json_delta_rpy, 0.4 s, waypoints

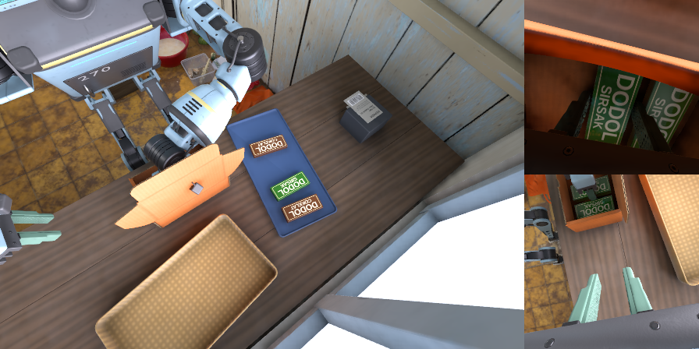R 543 -266 237, -1 37 -93, 100 1 0, 30. L 514 -6 16, 0 0 -100, 1 -100 0, 54. Base. Camera 852 -18 764, -29 28 -91, 58 81 7

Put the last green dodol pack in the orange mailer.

{"right": {"position": {"x": 0.0, "y": 0.0, "z": 0.1}}, "left": {"position": {"x": -3.6, "y": 0.2, "z": 55.6}}, "base": {"forward": -0.1, "left": 0.0, "turn_left": 0.0}}
